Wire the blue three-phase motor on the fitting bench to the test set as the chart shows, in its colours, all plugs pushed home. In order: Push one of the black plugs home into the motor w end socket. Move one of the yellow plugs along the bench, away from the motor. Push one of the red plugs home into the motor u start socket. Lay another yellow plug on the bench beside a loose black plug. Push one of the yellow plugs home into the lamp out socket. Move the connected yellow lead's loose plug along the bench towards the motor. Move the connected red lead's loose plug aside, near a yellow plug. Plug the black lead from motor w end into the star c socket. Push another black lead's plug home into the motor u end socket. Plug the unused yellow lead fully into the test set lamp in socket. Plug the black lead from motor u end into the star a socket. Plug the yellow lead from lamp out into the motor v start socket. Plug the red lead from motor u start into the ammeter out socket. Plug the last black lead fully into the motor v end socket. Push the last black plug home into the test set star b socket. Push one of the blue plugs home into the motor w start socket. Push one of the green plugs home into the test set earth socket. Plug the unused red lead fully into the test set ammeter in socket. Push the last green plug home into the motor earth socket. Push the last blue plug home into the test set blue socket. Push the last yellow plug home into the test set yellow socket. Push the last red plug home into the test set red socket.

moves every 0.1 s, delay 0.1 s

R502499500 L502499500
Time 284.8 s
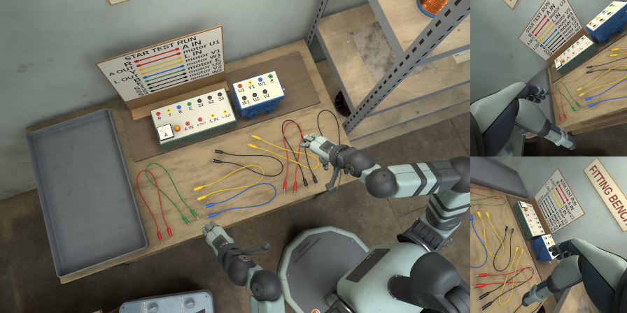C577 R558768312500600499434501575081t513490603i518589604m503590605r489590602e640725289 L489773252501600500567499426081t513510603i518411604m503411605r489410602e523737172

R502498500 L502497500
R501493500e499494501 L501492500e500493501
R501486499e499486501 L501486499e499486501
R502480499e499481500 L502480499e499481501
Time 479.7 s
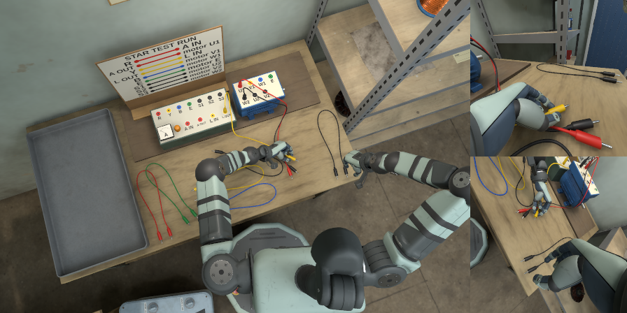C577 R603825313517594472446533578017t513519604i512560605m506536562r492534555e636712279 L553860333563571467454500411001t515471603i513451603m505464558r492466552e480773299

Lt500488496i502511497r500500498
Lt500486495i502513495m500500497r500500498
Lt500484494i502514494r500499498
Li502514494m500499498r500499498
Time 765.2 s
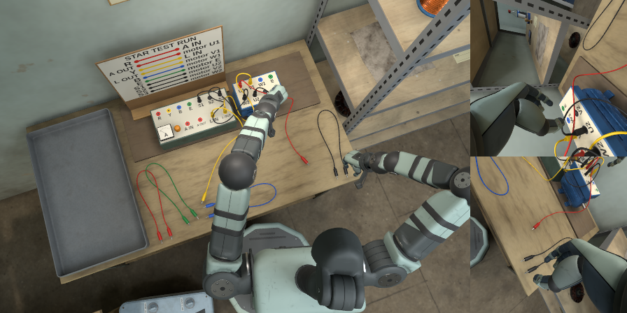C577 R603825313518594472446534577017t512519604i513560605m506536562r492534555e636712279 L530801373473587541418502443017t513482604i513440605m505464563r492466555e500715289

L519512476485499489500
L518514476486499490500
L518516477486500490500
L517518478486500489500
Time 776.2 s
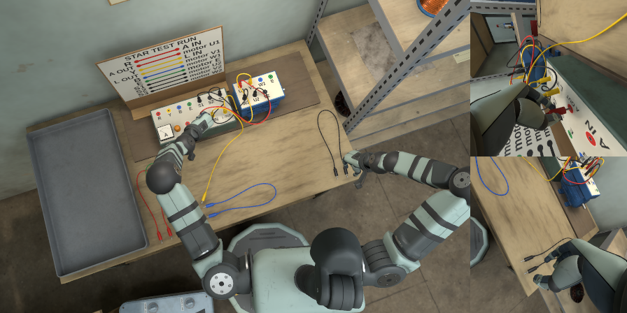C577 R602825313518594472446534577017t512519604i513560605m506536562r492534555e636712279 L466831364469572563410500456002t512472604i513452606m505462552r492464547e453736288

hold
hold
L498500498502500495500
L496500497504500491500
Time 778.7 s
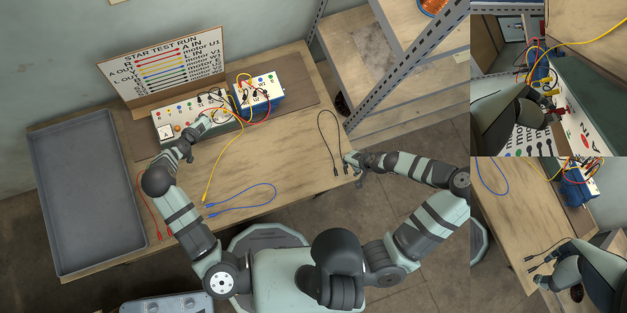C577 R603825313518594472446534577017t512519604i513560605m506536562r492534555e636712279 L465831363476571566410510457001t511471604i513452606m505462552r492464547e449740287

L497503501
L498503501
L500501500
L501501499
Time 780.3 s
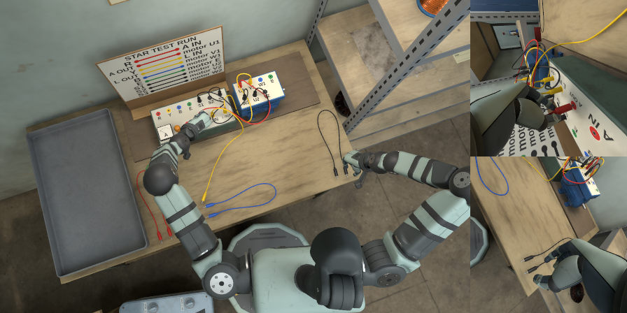C577 R602825313518594472446534577017t512519604i513560605m506536562r492534555e636712279 L465828365475571566407503462004t511473605i513451606m505462552r492464547e451737287

Lt501505500i500494499m500500502r500501504
Lt501496500i500503500m500501510r500502508
Lt502493500i501507500
Lt501493500
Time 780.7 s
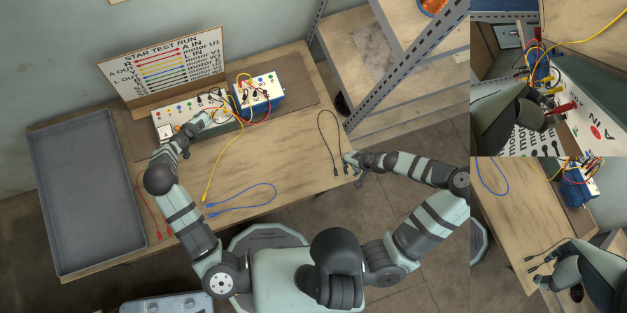C577 R602825313518594472446534577017t512519604i513560605m506536562r492534555e636712279 L464828365475571566407503462006t512474605i513448606m505463558r492466553e451737287

Lt501494500i501507499
Lt500498499i500504499
Lt500494498i501508497m500500499
Lt501493497i502509497m500500497r500500498
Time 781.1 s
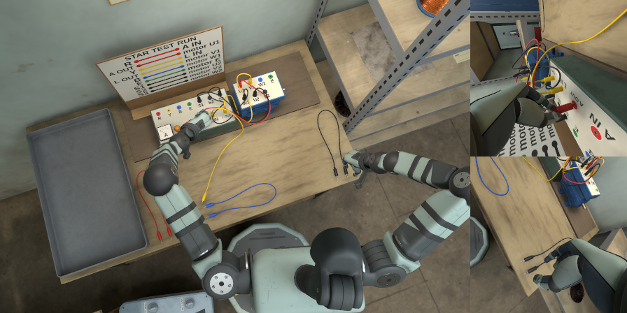C577 R602825313518594472446534577017t512519604i513560605m506536562r492534555e636712279 L465828365475571566407503462000t512470605i513453606m505463562r492466555e451737287

Lt501492498
Lm500500497r500500497
Li501508497m500500497
Lr500500498
hold
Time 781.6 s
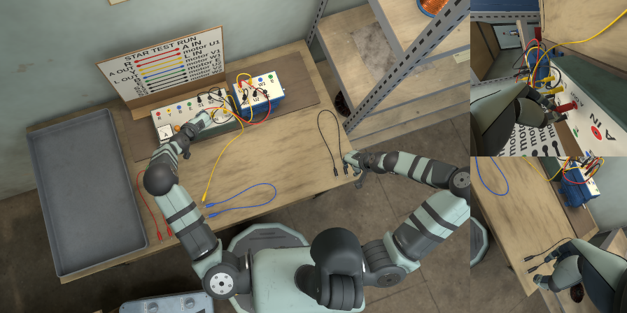C577 R602825313518594472446534577017t512519604i513560605m506536562r492534555e636712279 L465828365475571566407503462000t513469605i514454606m505463558r492466552e451737287

L499501498m500500498r500500498
L498502498
L498504498t501492497i501509497m500500498r500499498
L498506498t501491497i501511497m500499498
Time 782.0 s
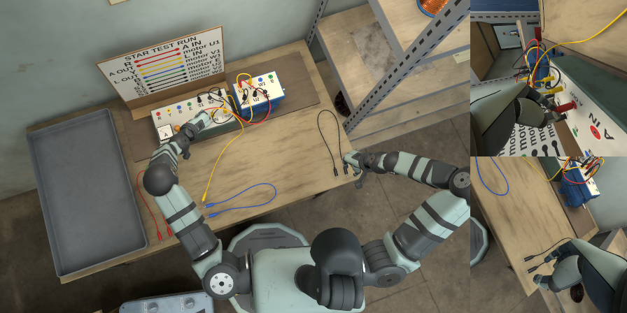C577 R602825313518594472446534577017t512519604i513560605m506536562r492534555e636712279 L464828365475571566407503462000t512469605i514454606m505463556r492466550e451737287

L498508498t501490497i502512496r500499498
L498510498t502489496i503514495m500499498
L497511498t502486495i503516493r500499499
L496511497t503485495i503517493r500499499
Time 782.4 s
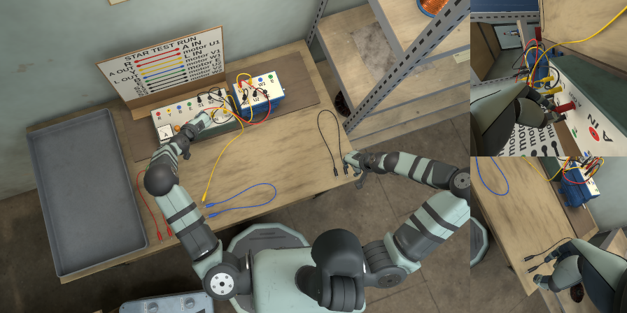C577 R603825313518594472446533577017t512519604i513560605m506536562r492534555e636712280 L465829365476570567407504463000t511468604i515454606m505462554r492465548e451739288

L495511496
L495509496
L496507496
hold
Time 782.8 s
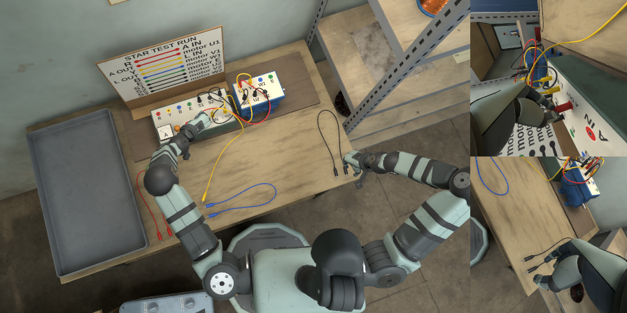C577 R603825313518594472446534577017t512519604i513560605m506536562r492534555e636712280 L464830365476570567407504463000t511467604i513454606m505462553r492464547e450739288

hold
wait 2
L499502498
L500498499
L500498499t502492497i502511496m500501502r500501502
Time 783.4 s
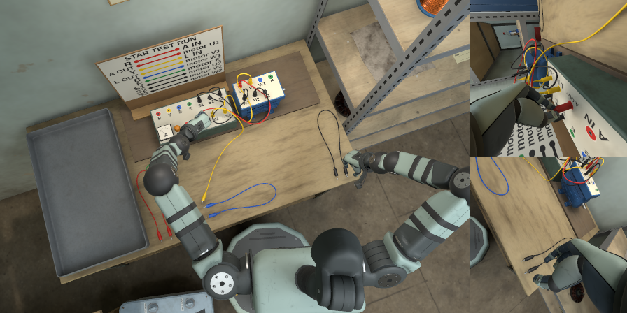C577 R603825313518594472446534577017t512519604i513560605m506536562r492534555e636712280 L464830365476570567407503463000t512467604i514455606m505462553r492464547e450739288

Lt501502499i500498499m500501506r500502505
Lt500509500i499490499m500500506r500502507
Lt500510500i499489499m500501504
Lt500509500i499489499m500500502r500500504
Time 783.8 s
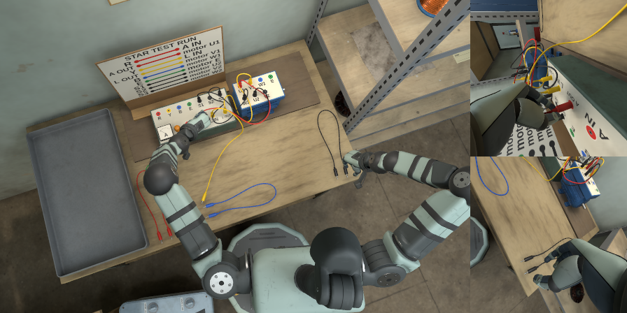C577 R602825313518594472446534577017t512519604i513560605m506536562r492534555e636712279 L464830365475571566407503462003t513472604i513450605m505463559r492466553e451738288

Lt500504500i500496500m500500502
hold
L501499499t500503501i500498501m500500502
L502498495t500503500i500497500
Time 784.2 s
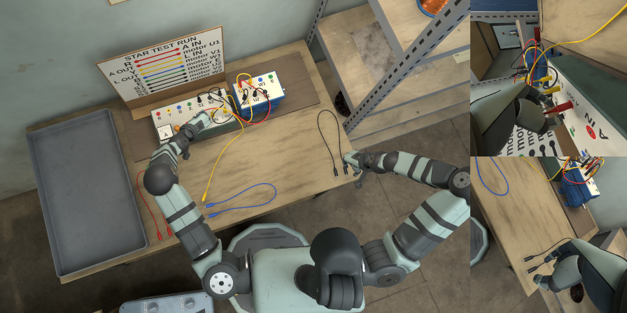C577 R602825313518594472446534577017t512519604i513560605m506536562r492534555e636712279 L464830365475571566407503462013t513478604i513443605m505463561r492466556e451738288

L504497490t500503500
L505496486i500499500e496494495
L506493483
L506486481
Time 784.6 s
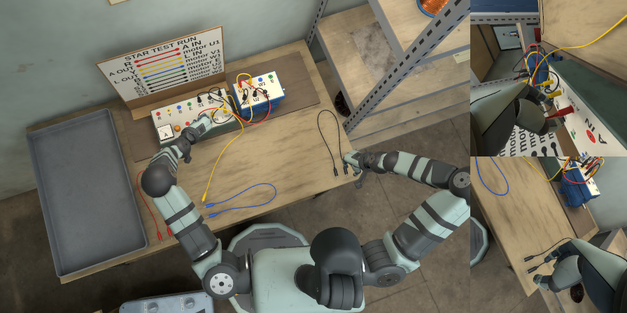C577 R602825313518594472446534577017t512519604i513560605m506536562r492534555e636712279 L466829360475571566407503462017t512481604i513440605m506463562r492466556e450736286

L506480483
L504486489
hold
L500499499
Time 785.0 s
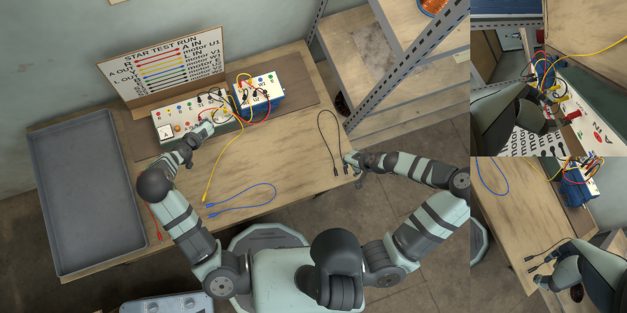C577 R602825313518594472446534577017t512519604i513560605m506536562r492534555e636712279 L468823355475571566407503462017t512481604i513440605m506463562r492466556e449729283

hold
L501498499
L502489496
L504480493499499500500
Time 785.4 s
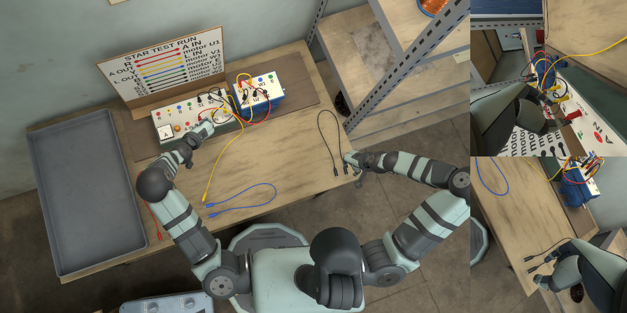C577 R602825313518594472446534577017t512519604i513560605m506536562r492534555e636712279 L468822355475571566407503462017t512481604i513440605m506463562r492466556e449728283

L506481492497495497500
L507486492495490492500
L507491493493487490500
L506494493492486490500
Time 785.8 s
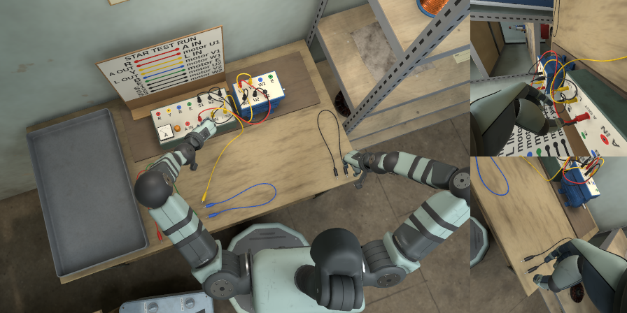C577 R602825313518594472446534577017t512519604i513560605m506536562r492534555e636712279 L471815351475576559412508453017t512481604i513440605m506463562r492466556e450721279

L506495493492486491500
L507495492493486491500
L507495492493486490500
L507496491493486490500
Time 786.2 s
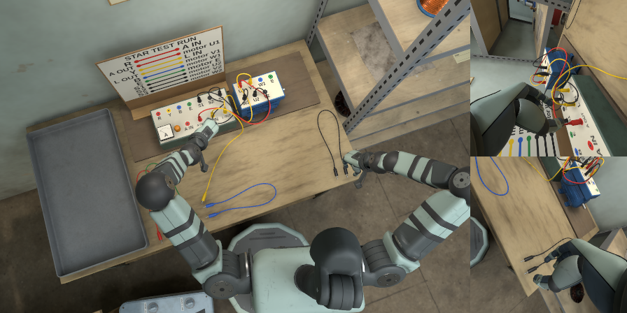C577 R602825313518594472446534577017t512519604i513560605m506536562r492534555e636712279 L473814348475586544426513434017t512481604i513440605m506463562r492466556e452716277

L507496492493487491500
L507497492492487491500
L507497492492486490500
L506498491493486490500
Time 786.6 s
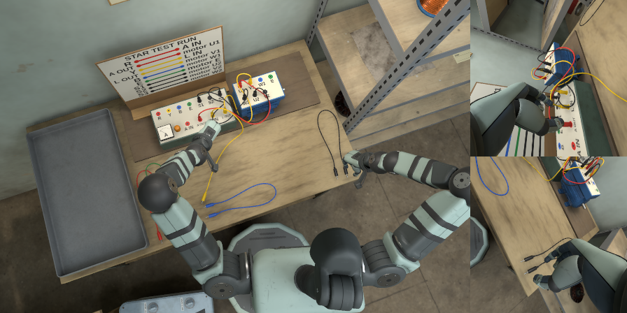C577 R602825313518594472446534577017t512519604i513560605m506536562r492534555e636712279 L477812345481594529443514419017t512481604i513440605m506463562r492466556e455712275

L506498491493486490500
L506498491493486490500
L507499492493487491500
L506499492492487491500
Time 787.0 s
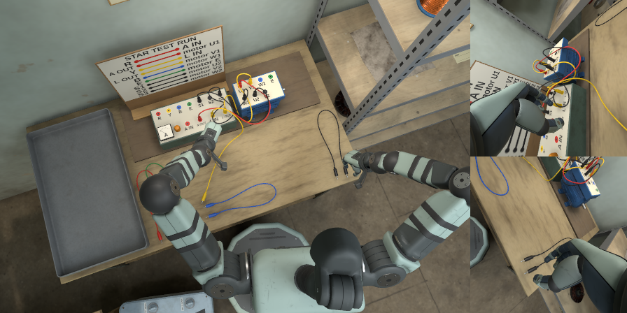C577 R602825313518594472446534577017t512519604i513560605m506536562r492534555e636712279 L480812341491598516464512407017t512481604i513440605m506463562r492466556e456710274

L506499491492486490500
L506499491493486490500
L506500491493486490500
L506500491493486491500
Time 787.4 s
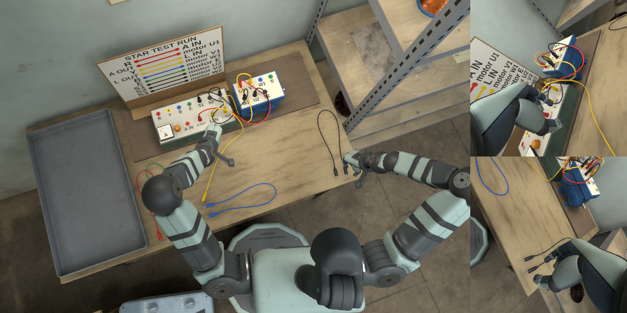C577 R602825313518594472446534577017t512519604i513560605m506536562r492534555e636712279 L483812337503600504486504401017t512481604i513440605m506463562r492466556e458708274

L506500491493487491500
L506500491493487490500
L506500491493486490500
L505500491492486490500
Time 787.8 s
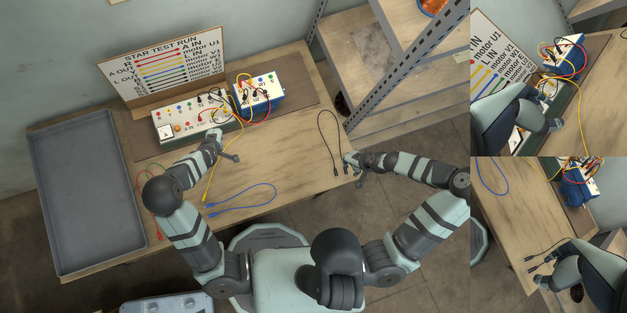C577 R602825313518594472446534577017t512519604i513560605m506536562r492534555e636712279 L486812333518598495506494400017t512481604i513440605m506463562r492466556e458707273

L505501490492487490500e495503500
L506501491493486490500e494503500
L506501491493486491500
L505501490493487491500
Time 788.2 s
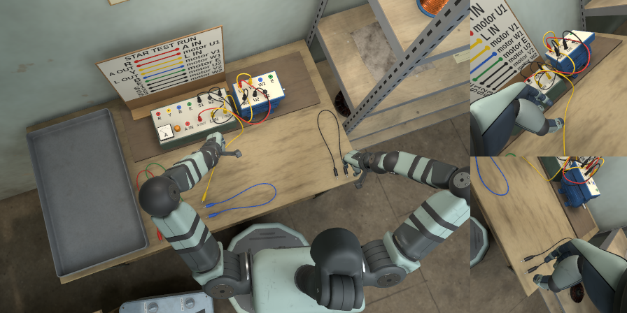C577 R602825313518594472446534577017t512519604i513560605m506536562r492534555e636712279 L489813329534593490526480405017t512481604i513440605m506463562r492466556e457708273

L506501490493487490500
L506501490493486490500
L505501490493486490500
L505501490492487490500
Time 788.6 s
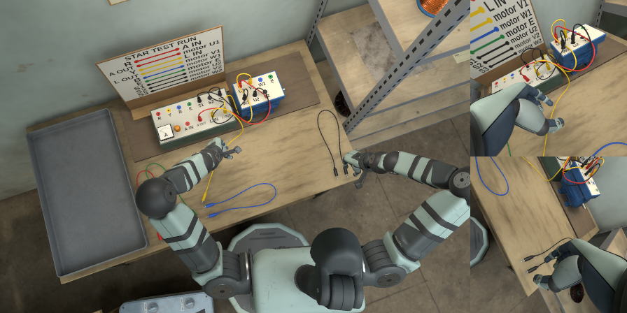C577 R602825313518594472446534577017t512519604i513560605m506536562r492534555e636712279 L493813325550586489541466415017t512481604i513440605m506463562r492466556e455708272

L506501490492487491500
L506502490493486491500
L506502490493486490500
L506502490493487490500
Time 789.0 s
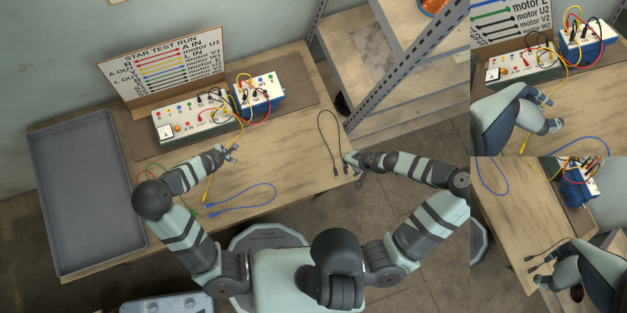C577 R602825313518594472446534577017t512519604i513560605m506536562r492534555e636712279 L496814322564576492551450430017t512481604i513440605m506463562r492466556e452710271

L505502491494488491500
L505502491494489492500
L505501492495492494500
L504501493497495496500
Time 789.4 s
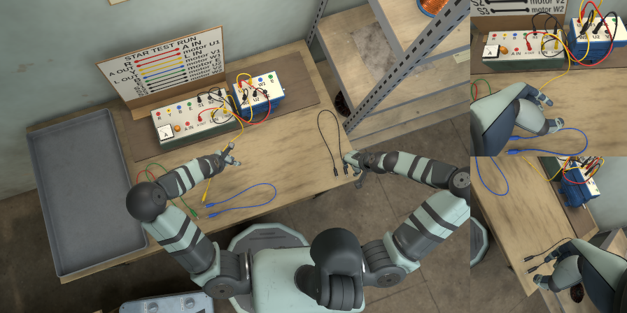C577 R602825313518594472446534577017t512519604i513560605m506536562r492534555e636712279 L498814318574567497554437445017t512481604i513440605m506463562r492466556e448712270

L503501496
L501500498500499500500
hold
hold
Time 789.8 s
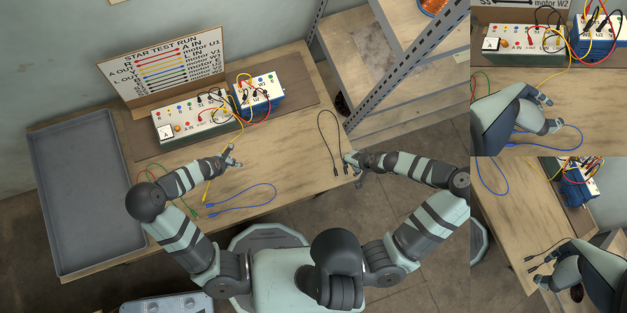C577 R602825313518594472446534577017t512519604i513560605m506536562r492534555e636712279 L499815317576565498555435448017t512481604i513440605m506463562r492466556e448713270

B500500499
B500500492
B500500479
B500500465
B500500452
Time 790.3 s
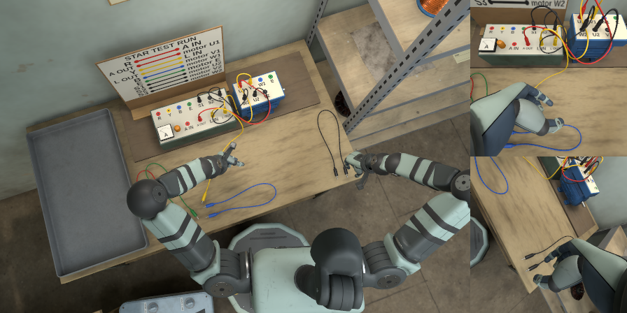C577 R605825311517594471448534579017t512519604i513560605m506536562r492534555e638712277 L502815318576565496553435446017t512481604i513440605m506463562r492466556e449713273

B500500442
B500500434
B500500429
B500500428
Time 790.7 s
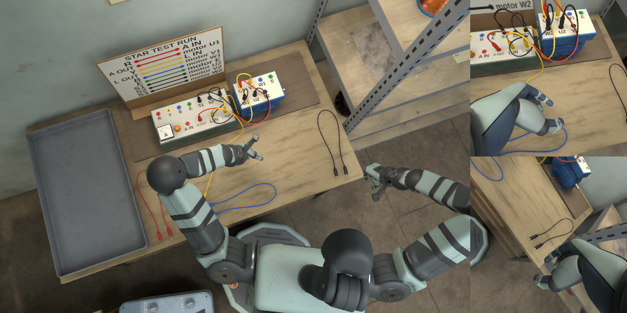C577 R621825300512594469462534586017t512519604i513560605m506536562r492534555e647712260 L521815324574565483544435438017t512481604i513440605m506463562r492466556e461713288

B500500430
B500500435
B500500444
B500500455
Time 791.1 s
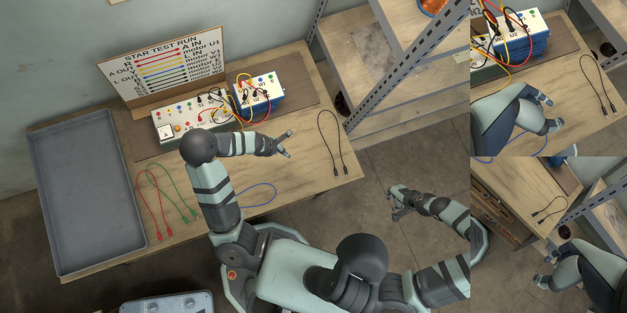C577 R638825281505594467481534592017t512519604i513560605m506536562r492534555e655712237 L545815327569565468529435430017t512481604i513440605m506463562r492466556e479713304

B500500467
B500500482
hold
hold
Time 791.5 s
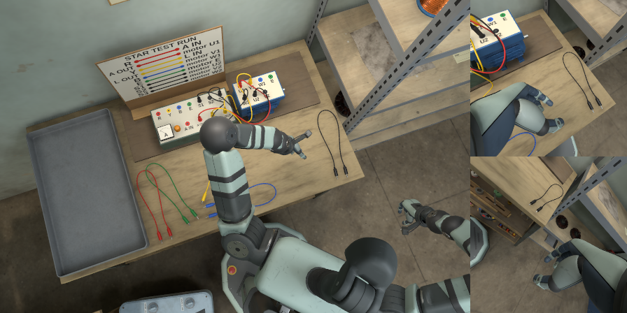C577 R644825271502594467491533594017t512519604i513560605m506536562r492534555e657712225 L557815326565565461522435427017t512481604i513440605m506463562r492466556e489713311

hold
hold
hold
L504498499501503499500
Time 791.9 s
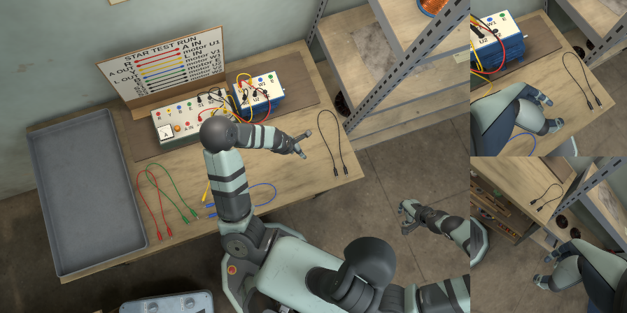C577 R644825271502594466491534594017t512519604i513560605m506536562r492534555e657712225 L557815326565565461522435427017t512481604i513440605m506463562r492466556e489713311

L509496499503507497500
L515498499504511495500
L519501500505514494500
L521504500505516493500
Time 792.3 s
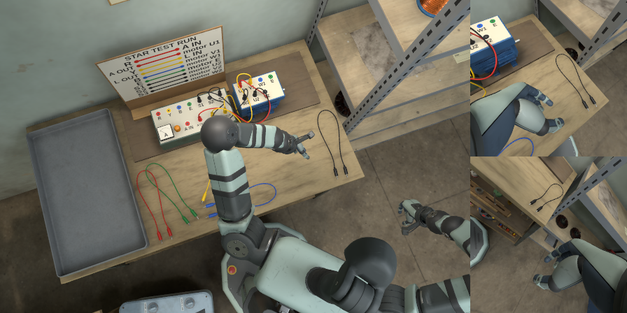C577 R644825271502594466491534594017t512519604i513560605m506536562r492534555e657712225 L561814326564564457512437423017t512481604i513440605m506463562r492466556e489714312

L521506499506516493500
L520508499506515493500
L520508499506515493500
L520509499505516493500
